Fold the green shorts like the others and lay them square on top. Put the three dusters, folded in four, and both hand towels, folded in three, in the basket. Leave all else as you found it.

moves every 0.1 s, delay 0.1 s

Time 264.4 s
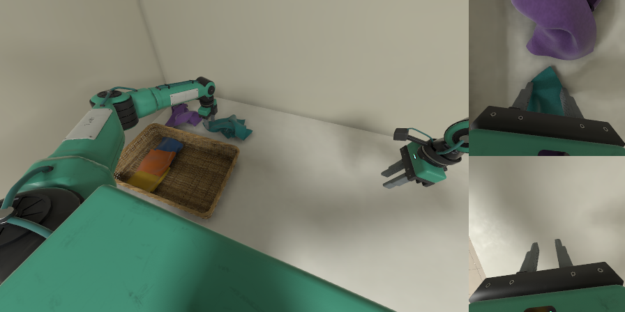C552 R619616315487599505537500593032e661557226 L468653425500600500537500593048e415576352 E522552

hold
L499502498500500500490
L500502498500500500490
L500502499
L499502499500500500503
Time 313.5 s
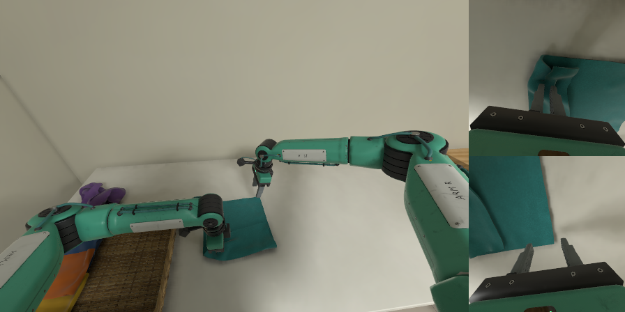C536 R527644379489599499485499599055e605557328 L489654325507600501493499600011e394597307 E495536

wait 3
L497501501
L493502503
L490502506e493494497
L488501508e492494496
L487501509
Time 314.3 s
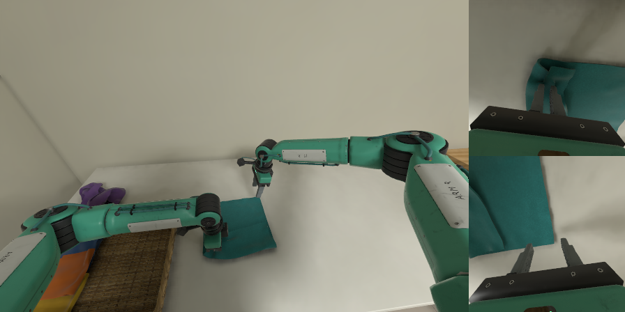C536 R527644379489599499485499599055e605557328 L486656326507600501493499600012e392597306 E495536

L488501508
L488499509
L488500510
L488500510
L488500510
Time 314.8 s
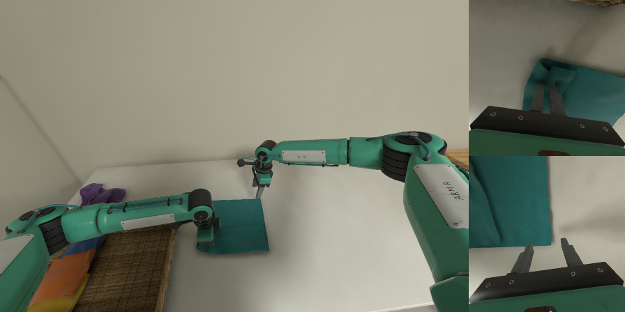C536 R527645379489599499485499599055e605557328 L479656332507600501493499600012e388595304 E495536

L488500510500500500500
L489499510
L489499510
L489500510
L489499510
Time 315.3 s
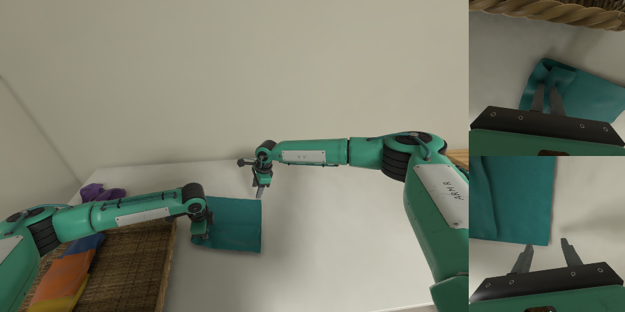C536 R527645379489599499485499599055e605557328 L473656338507600501494500600012e384594302 E495536

L490498510
L492496510
L494495509
L495495507
L496496505
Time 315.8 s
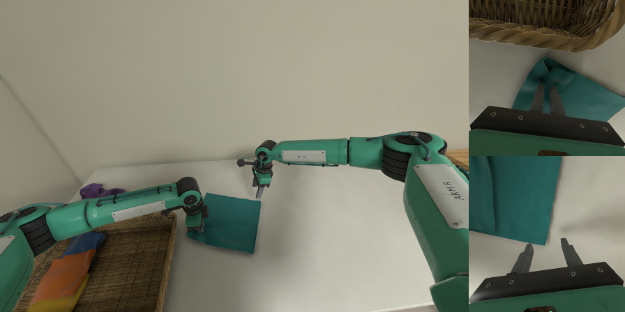C536 R527645379489599499485499599055e605557328 L468655343507600501494500600012e382592301 E495536

hold
hold
hold
hold
L501492505500499500507
L503485513500498500519
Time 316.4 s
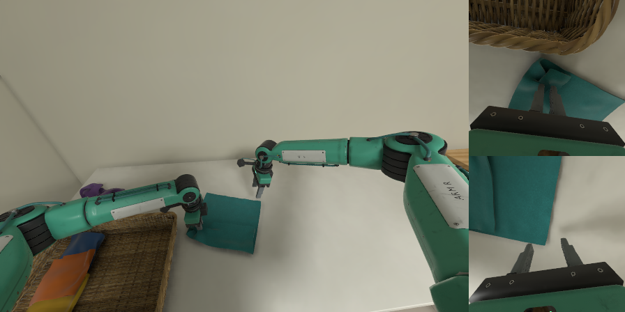C536 R527645379489599499485499599055e605557328 L467654345507600501493500600012e382592301 E495536

L505481521500498499500
L506480526500497499511
L507485528500497499500
L507492529500497499508e517494513
L506495529500497499500e517495512
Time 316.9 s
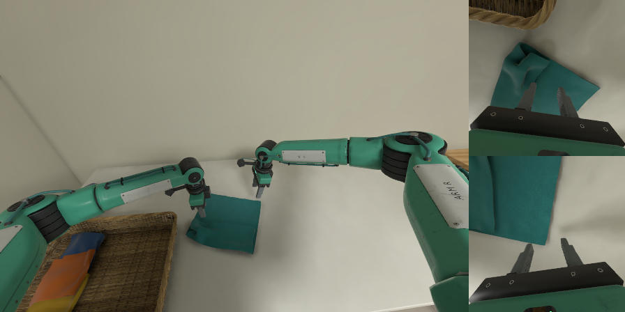C536 R527645378489599499485499599055e605557328 L470646358509600500488501599049e387588306 E495536

L505497527501498499504e516498510
L503499521501499499500
L502499515
L501498507
L501498501500499500500
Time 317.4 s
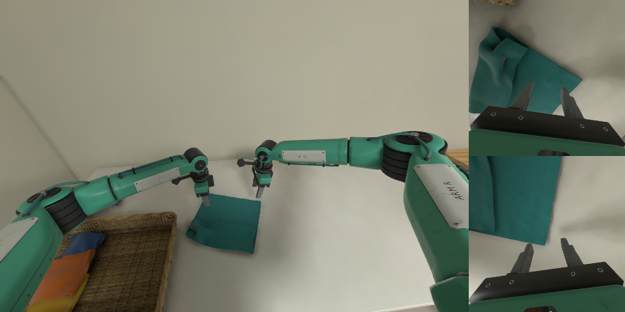C536 R527645378489599499485499599055e605557328 L472645370510599501486501599053e394586311 E495536

hold
L499500499
L499500499
hold
R500501498500502500500 L500500502500502500500
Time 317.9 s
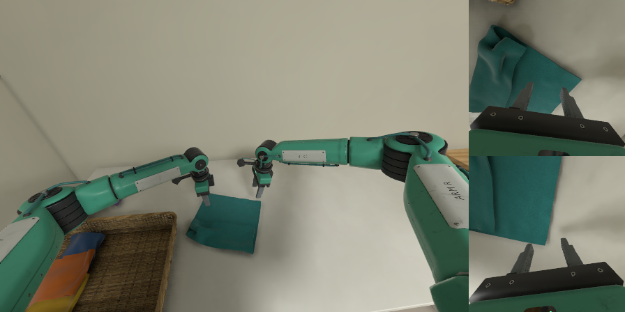C536 R527645378489599499485499599055e605557328 L472645371510599501485501599053e395586311 E495536

R500504497499505500500 L500503506500505500500
R500507496498508500500 L500506511500508500500
R499510494498510500500 L500508516499511500500
R499511494498512500497 L500509518499512500500
R500512494498512500497 L500509518499512500500
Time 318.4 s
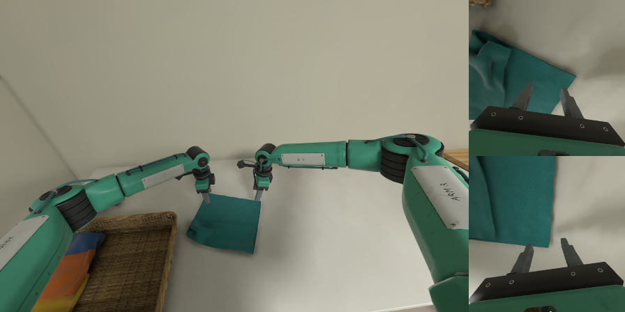C536 R527649377489599498499502600055e605559328 L472648377510599498499502600053e399587313 E495536

R500511493499512500500 L500509517499512500500
R499510493499511500500 L500508515499511500500
R500507495499509500500 L500506512499509500500
R500505497499506500500 L500504509500507500500
R500503498499504500500 L500502505500504501500
